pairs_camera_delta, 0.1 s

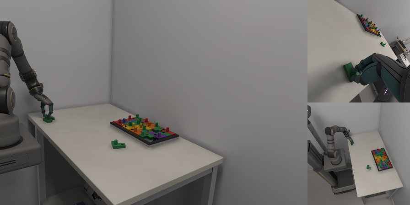R -547 65 1230, -15 95 27, 94 22 -26, 6, tips 13 28 105, 20 46 106, 5 48 105. Base. Camera 435, 7 -97 -25

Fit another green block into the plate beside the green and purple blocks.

position x=+0 y=+0 z=+0 grip=-6 thumb thumb_x=+1 thumb_y=+5 thumb_z=-2 index index_x=-1 index_y=-1 index_z=-1 middle middle_x=+0 middle_y=-3 middle_z=-1 | base forward=+0 left=+0 turn_left=+0.0
